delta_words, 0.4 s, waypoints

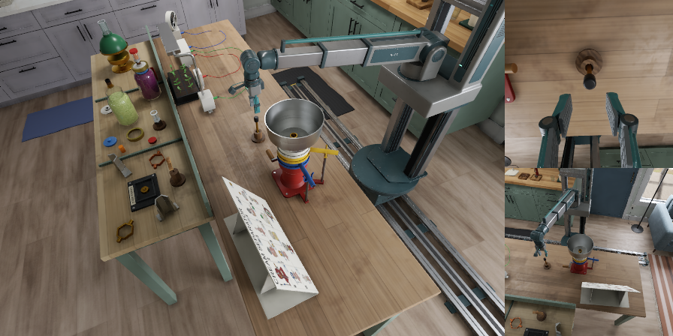R -69 865 1069, 0 100 1, -36 -1 93, 42. Camera 1071, -7 77 63, 100 9 0

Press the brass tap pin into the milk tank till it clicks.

R down 30 away 2 tipleft 2 close 1
